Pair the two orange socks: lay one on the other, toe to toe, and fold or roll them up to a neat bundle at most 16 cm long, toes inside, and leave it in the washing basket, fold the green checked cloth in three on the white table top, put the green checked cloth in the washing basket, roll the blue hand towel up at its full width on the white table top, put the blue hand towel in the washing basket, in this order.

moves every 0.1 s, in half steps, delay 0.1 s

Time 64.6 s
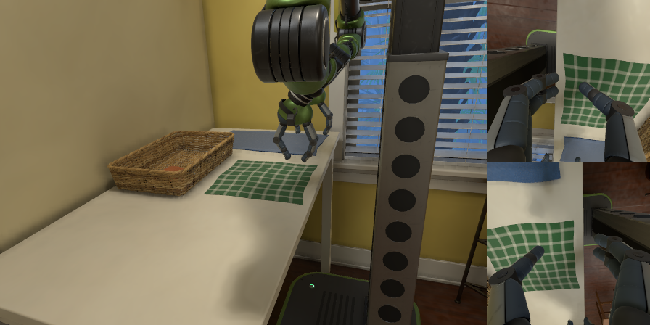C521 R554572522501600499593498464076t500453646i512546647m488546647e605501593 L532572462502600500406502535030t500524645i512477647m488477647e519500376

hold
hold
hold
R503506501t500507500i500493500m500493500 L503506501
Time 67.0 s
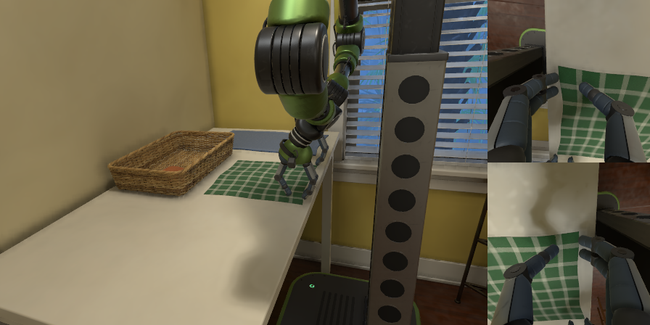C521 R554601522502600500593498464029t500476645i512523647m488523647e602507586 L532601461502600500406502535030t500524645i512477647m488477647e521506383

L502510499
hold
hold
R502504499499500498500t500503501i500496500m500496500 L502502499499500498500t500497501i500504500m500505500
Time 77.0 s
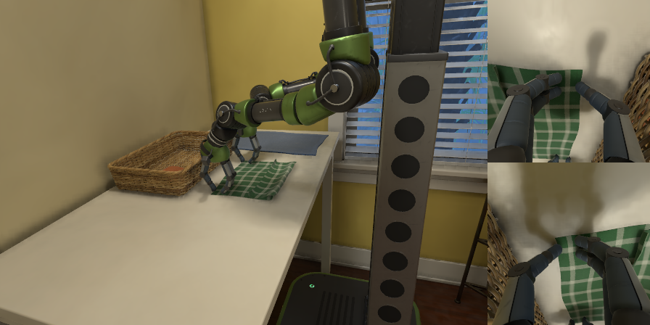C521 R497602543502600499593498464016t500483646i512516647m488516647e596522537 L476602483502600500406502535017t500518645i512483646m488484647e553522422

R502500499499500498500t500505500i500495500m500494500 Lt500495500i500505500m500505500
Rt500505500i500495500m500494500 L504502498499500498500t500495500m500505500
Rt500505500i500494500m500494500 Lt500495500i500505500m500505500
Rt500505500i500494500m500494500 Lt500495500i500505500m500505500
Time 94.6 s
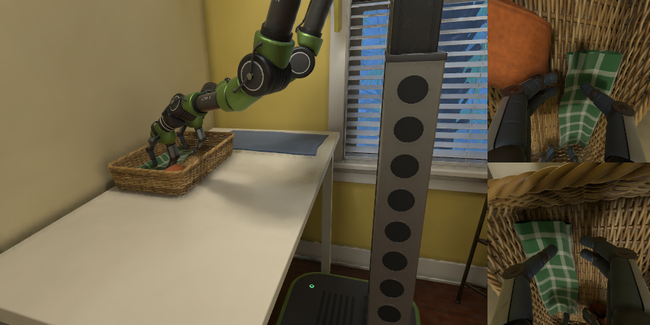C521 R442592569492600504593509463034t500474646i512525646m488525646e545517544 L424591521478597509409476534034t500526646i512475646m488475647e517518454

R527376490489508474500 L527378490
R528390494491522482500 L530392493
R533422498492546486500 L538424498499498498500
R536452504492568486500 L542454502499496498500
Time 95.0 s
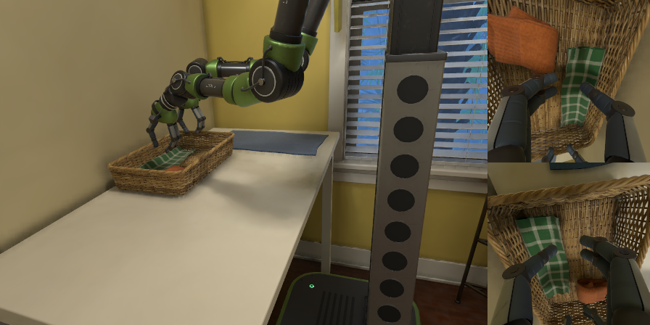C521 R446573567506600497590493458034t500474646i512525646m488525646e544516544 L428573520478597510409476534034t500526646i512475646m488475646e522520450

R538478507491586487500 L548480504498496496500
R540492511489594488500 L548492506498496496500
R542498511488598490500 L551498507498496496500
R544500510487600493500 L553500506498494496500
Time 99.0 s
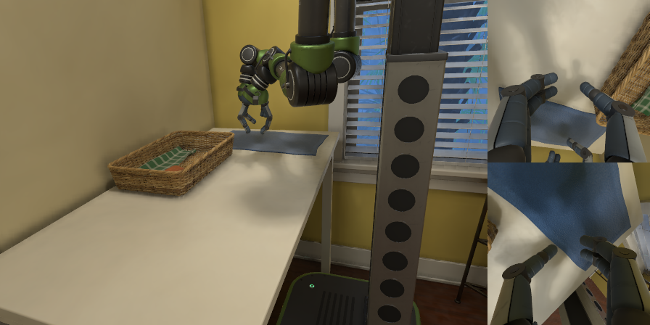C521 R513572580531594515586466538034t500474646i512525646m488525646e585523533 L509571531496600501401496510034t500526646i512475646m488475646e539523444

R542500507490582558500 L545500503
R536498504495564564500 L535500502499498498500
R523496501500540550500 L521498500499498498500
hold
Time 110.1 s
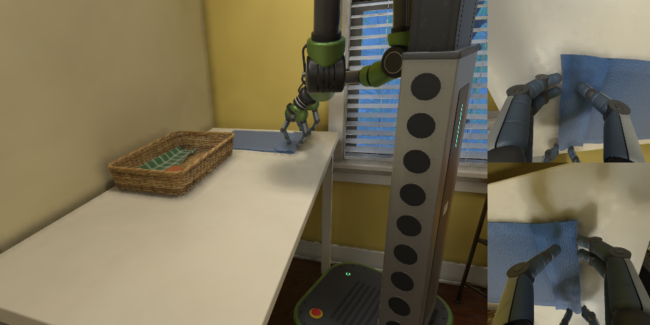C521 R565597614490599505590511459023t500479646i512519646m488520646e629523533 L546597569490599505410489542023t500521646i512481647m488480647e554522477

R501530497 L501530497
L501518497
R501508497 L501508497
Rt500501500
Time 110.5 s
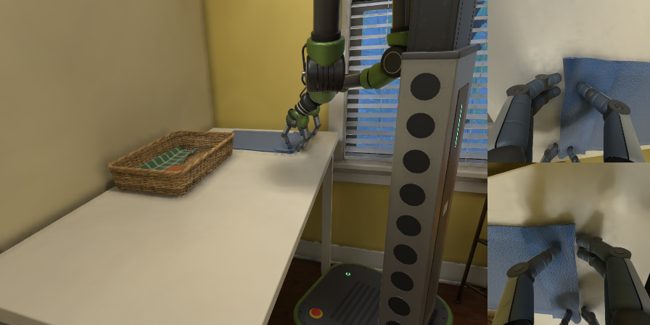C521 R565602614489599505590512459022t500480645i512519646m488520646e629523533 L546602569489599505410488541022t500520646i512481647m488481647e554522478

Rt500501500 Lt500499500
R501502497500500500500t500501500
Lt500499499
Rm500499500
Rt500505500i500496500m500495500 L501504497499500498500t500495500i500505500m500505500
R501502497498500496500 L501502497498500496500t500496500
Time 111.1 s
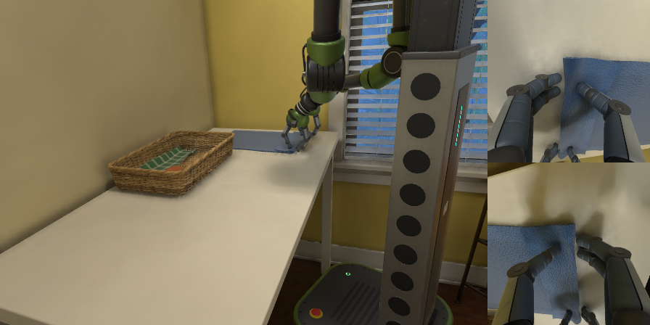C521 R565602614489599506590513459022t500480645i512519646m488519646e629523532 L546602569489599506410488541022t500520645i512481646m488481646e554522478

Rt500505500i500495500m500495500 Lt500496500m500505500
R501502497497500495500t500506500i500495500m500495500 L501502497497500495500t500495500i500505500m500505500
R503504496497500495500i500495500m500495500 Li500505500m500505500
R503504496496500493500t500500499i500495500m500495500 L501502497497500495500t500495500i500505500m500505500
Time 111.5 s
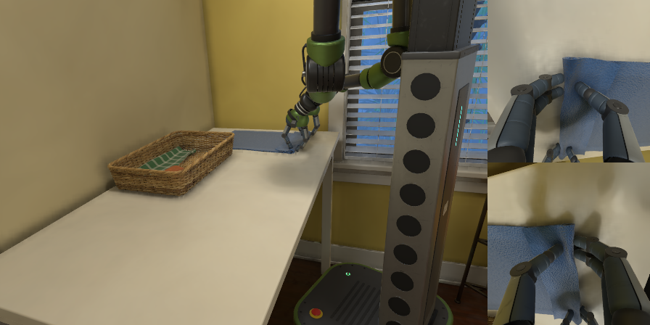C521 R565601614490599505590511458012t500484646i512514647m488513647e629523533 L546602569491599505409490541012t500516646i512487647m488487647e554522478

Ri500495500m500495500 L500504496497500495500t500501500i500505500m500505500
R503504496496500493500t500499500i500495500m500495500 L500504496497500495500i500506500m500505500
Ri500494500m500495500 L500504496497500495500i500506500m500506500
R501504497497500495500t500499501i500494500m500494500 L498504496497500495500i500507499m500506500
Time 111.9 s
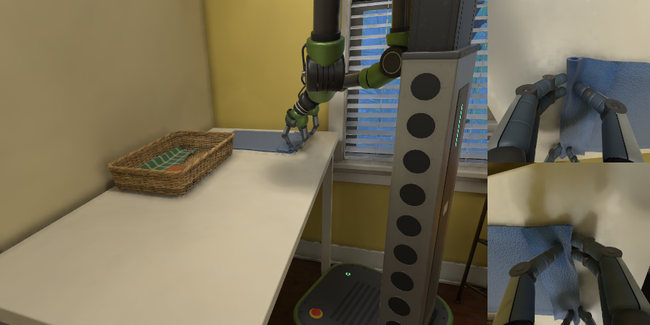C521 R565601614493600504590508458009t500483645i512510647m488509647e629523534 L546602569493600504409492541008t500517646i512491648m488491647e554522478

R501504497497500495500i500493499m500494499 L499504498497500495500i500508499m500506499
Ri500493499m500493499 Li500508499m500507499
Rt500506498i500494498m500495498 Lt500489496i500510496m500509496
Rt500517493i500487494m500488494 Lt500478490i500517490m500517491
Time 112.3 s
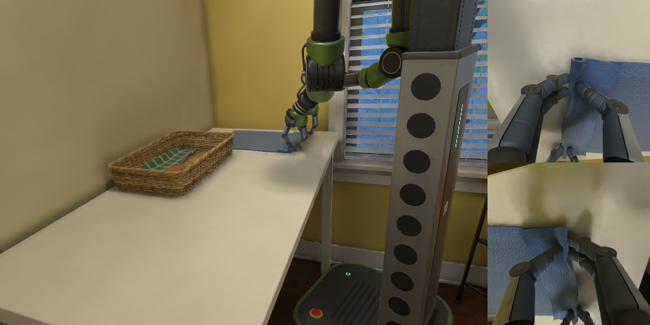C521 R566601614494600503591506458005t500482646i512504647m488504647e628523535 L546602569495600503409495541006t500518646i512495648m488495648e554522479

Rt500527487i500481489m500481489 Lt500470484i500523486m500522487
Rt500528485i500480488m500480488
Lt500473486i500521488
Rt500526486
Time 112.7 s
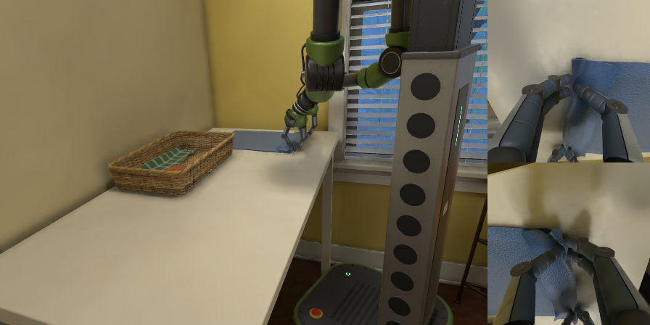C521 R565601614495600502591506458000t500486644i512502646m488501645e628523535 L546602569496600503409495541001t500515644i512497647m488497647e554522479

hold
R501500497500500500500 L498500496
R501488497503500505500 L496486497503500505500
R496472500504500507500 L491470500505500509500
R481454508500500500500 L476454506500500500500
R463444515494500485500 L460444514492500486500
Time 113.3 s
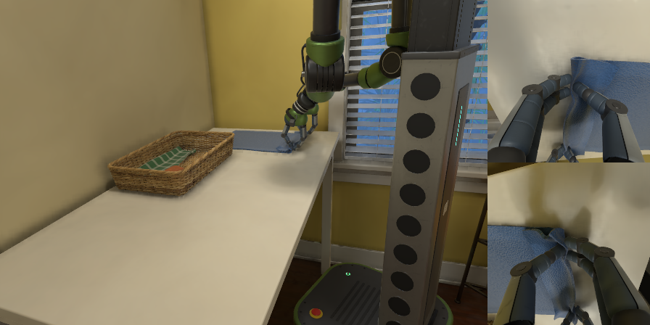C521 R565599614492600504590508458000t500486644i512502646m488501645e629523534 L545599570493600504409492541001t500515644i512497646m488497647e553522478

R443446526485500467500 L441446525485500467500
R428454531477500453500 L427456532477500453500
R419472539474502443500 L418474537475502445500
R417490540472502440500 L414494539473502442500
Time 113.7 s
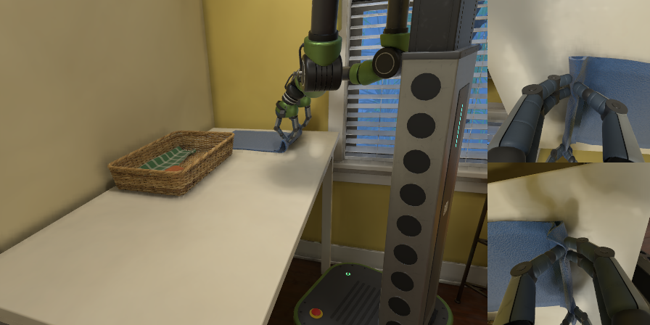C521 R557592618509599495591490459000t500487644i512502646m488501645e618523549 L537592573511599495409512541001t500514644i512497647m488497647e549520485

R420512536474502443500 L420514536475502445500
R430528530478500450500 L430530530478500450500
R450536520484500466500 L450538520486500465500
R472534511490500478500 L469536510490500478500
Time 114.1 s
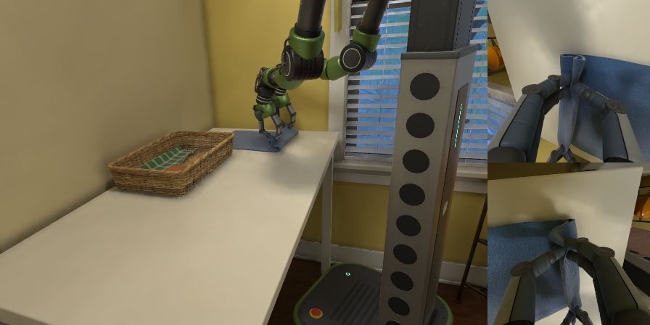C521 R545594624539590482582457462000t500487644i512502646m488502645e596516570 L525594579539590482418543538000t500514644i512496647m488496647e538512504

R488524502 L486526503t500475487
L496512497
hold
R501500497
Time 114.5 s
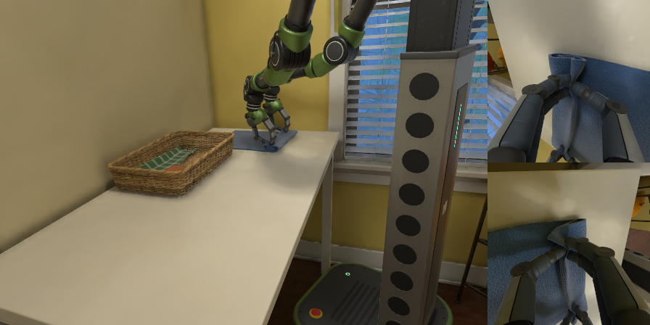C521 R542598625545587479579450463000t500487643i512502646m488502645e591513573 L522598580546587479421550536000t500514644i512496647m488496647e535508509

hold
hold
hold
hold
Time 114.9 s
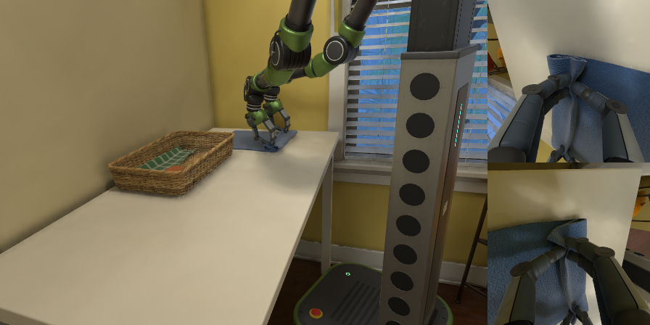C521 R542598625545587479579451463000t500487643i512502646m488502645e591512573 L522598580545587479421550536000t500514644i512496647m488496647e535508509

R502498499 L502500499
hold
hold
hold
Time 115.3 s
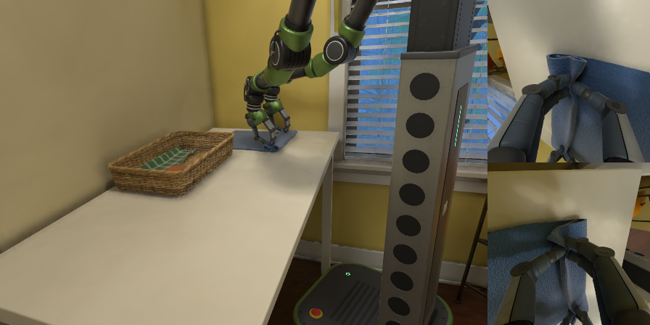C521 R542598625545587479579451463000t500487643i512502646m488502645e591512574 L522599580545587479421550536000t500514644i512496647m488496647e535508509

R496500500504500507500t500524487i500481489 L497500499504500507500
R492500502508500514500t500515493i500492494m500492494 L492500502508500514500t500484493i500511493m500511493
R488498504510500522500t500497500i500512500m500512500 L490498503511500521500t500502499i500490498m500491498
R488496504511500526500t500484502i500521501m500525501 L488496504513500525500t500515502i500480500m500480500
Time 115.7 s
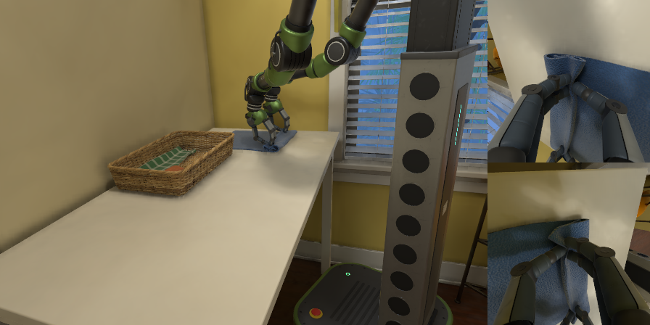C521 R541598625540590482582456462000t500488643i512504645m488504645e593514572 L521599581540590482419544538002t500513643i512494646m488494646e537510507

R488494504512500527500t500480502i500525501m500525501 L488494504514500526500t500519502i500476500m500476500
R488494504513500525500t500484502i500521501m500521501 L486494503511500526500t500516502i500480501m500480501
R487492505513500525500t500493500i500511500m500509500 L486492503511500526500t500507500i500490500m500490500
R487488505514500526500t500499500i500504500 L487488505512500527500t500501500
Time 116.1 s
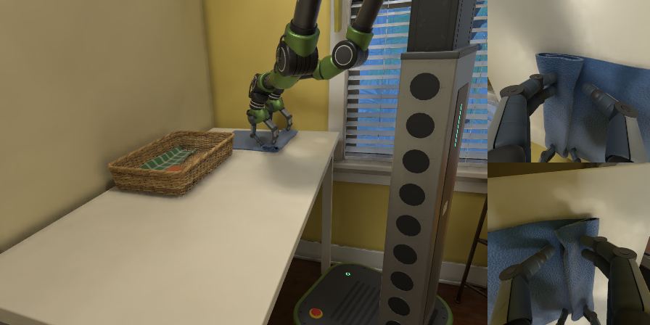C521 R539598627526596488587471460043t500469645i512529647m488529646e599517567 L518598582527596488413530540043t500531645i512471647m488471647e540513502

R490474503514500531500 L490474503514500531500
R496456500517500536500 L497458499517500536500
R515448490520500546500 L517448489522500545500
R539448479524500553500 L541448478526498552500
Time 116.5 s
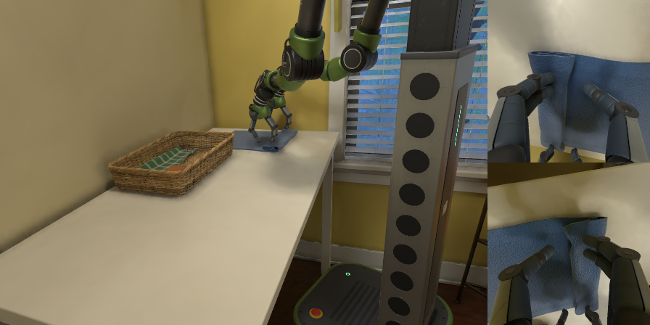C521 R537594628511599495590488458043t500469645i512530647m488530646e604520563 L517594583512599495410513542043t500531645i512470646m488470647e543516497

R571462462526500557500 L573462463527498556500
R591476454528500557500 L595476454527498558500
R593496453525500550500 L597496453526500552500
R580514462521500543500 L583516460521500543500
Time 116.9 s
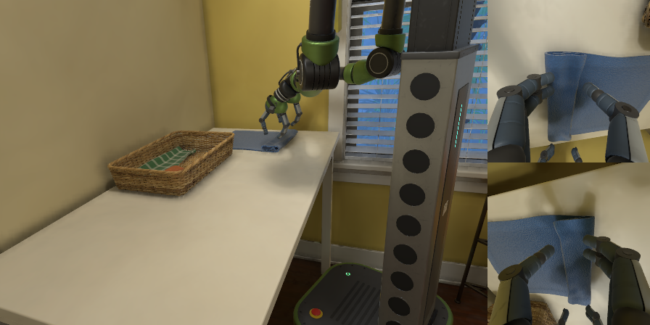C521 R547588623480598508589521459043t500469645i512530647m488530646e622524545 L527589578481598508411479540043t500531645i512470646m488470647e551521482

R553538476515502528500 L554538474515502528500
R527556488509502518500 L528556485508500516500
R509560495 L511558494
R502550499 L502550499
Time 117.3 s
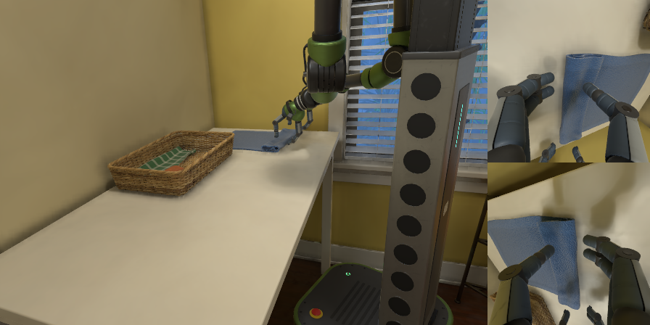C521 R555595619465592516584539461043t500469645i512530647m488530646e629523532 L536595574465592517416461538043t500530645i512470646m488470647e555522478

R500532500 L499532498
hold
hold
hold
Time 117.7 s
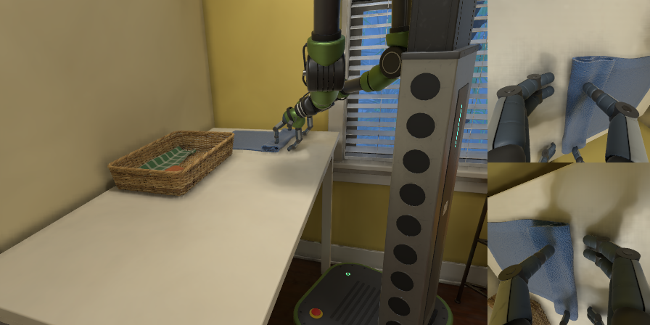C521 R555599619464592517583539461043t500469645i512530647m488530646e629523533 L536600574465592517416461538043t500530645i512470646m488470647e555521480

hold
hold
R494502501501500502500t500504500i500495500m500496500 L492502502501500502500t500496500i500505500m500505500
R487504505 L483504507
R482504505502500504500t500504500i500495500m500496500 L476504510502500504500t500496500m500505500
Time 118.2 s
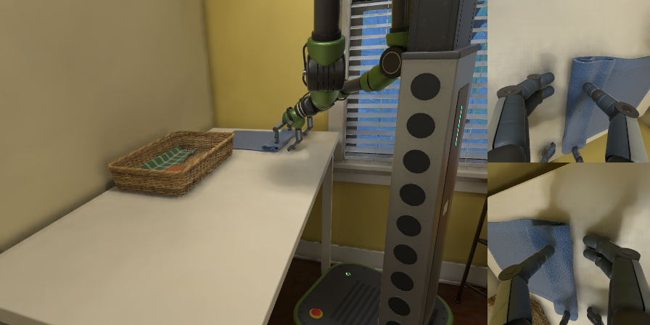C521 R554600620464592517583540461040t500471645i512528647m488528646e628523534 L535600574465592517416461538039t500529645i512472646m488472647e555521480

R481502508t500504500i500495500m500496500 L474504511t500496500i500505500m500505500
R488502504502500504500t500504500i500495500m500496500 L483502507502500504500t500496500i500504500m500505500
R496500500502500504500t500504500i500495500m500496500 L494502501502500504500t500496500i500504500m500505500
R501500497502500504500t500504500i500495500m500496500 L501502497502500504500t500496500i500504500m500505500
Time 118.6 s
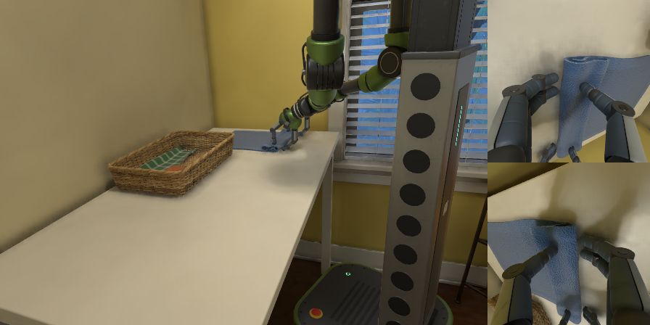C521 R551600621463591517583541462029t500476645i512522647m488523646e628523536 L531601576463591517417460537028t500524645i512478646m488478647e555521482

R504500495502500504500t500504500i500495500m500496500 L503502496502500504500t500496500i500504500m500505500
R503500496502500504500t500504500i500495500m500496500 L503502496502500504500t500496500i500504500m500505500
R501502497502500504500t500504500i500495500m500496500 L501502497502500504500t500496500i500504500m500505500
R499502498502500504500t500504500i500495500m500496500 L499502498502500504500t500496500i500504500m500505500
